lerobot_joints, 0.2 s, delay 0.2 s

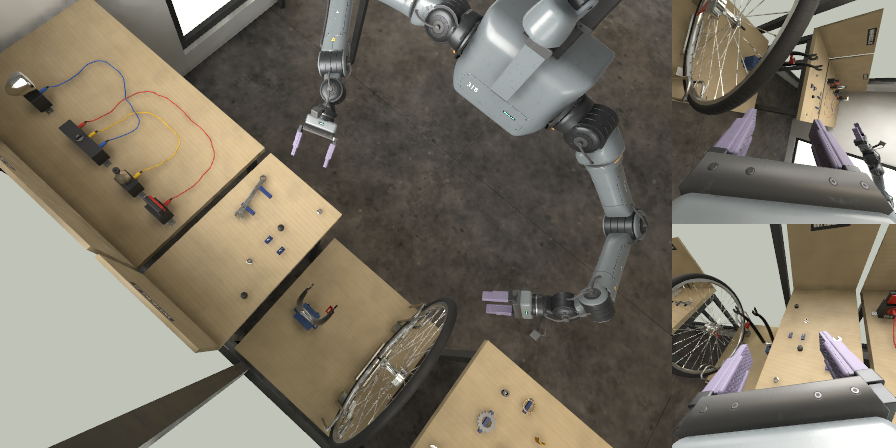R joints 14 85 -36 126 -10 -21 -98, 524 -314 305, 82 32 -48, 36 -93 0, 94. L joints 0 59 8 93 -69 16 -76, 484 395 240, 45 -69 -57, 3 -62 78, 75. Torso joints 569. Base. Camera 972 2 1458, -28 -10 -95, -65 75 11
{"right_j1.pos": 13.6, "right_j2.pos": 84.7, "right_j3.pos": -35.8, "right_j4.pos": 125.7, "right_j5.pos": -9.9, "right_j6.pos": -20.6, "right_j7.pos": -98.4, "right_grip.pos": 100, "left_j1.pos": -0.1, "left_j2.pos": 58.9, "left_j3.pos": 8.3, "left_j4.pos": 92.8, "left_j5.pos": -69.2, "left_j6.pos": 16.4, "left_j7.pos": -76.0, "left_grip.pos": 80, "t1.pos": 568.9, "forward.pos": 0.0, "left.pos": 0.0, "turn_left.pos": 0.0}

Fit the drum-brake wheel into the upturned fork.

{"right_j1.pos": 13.5, "right_j2.pos": 84.6, "right_j3.pos": -35.9, "right_j4.pos": 125.7, "right_j5.pos": -9.8, "right_j6.pos": -20.6, "right_j7.pos": -98.5, "right_grip.pos": 100, "left_j1.pos": 21.0, "left_j2.pos": 54.5, "left_j3.pos": -5.5, "left_j4.pos": 79.4, "left_j5.pos": -69.5, "left_j6.pos": 33.6, "left_j7.pos": -69.1, "left_grip.pos": 80, "t1.pos": 569.7, "forward.pos": 0.0, "left.pos": 0.0, "turn_left.pos": 0.0}
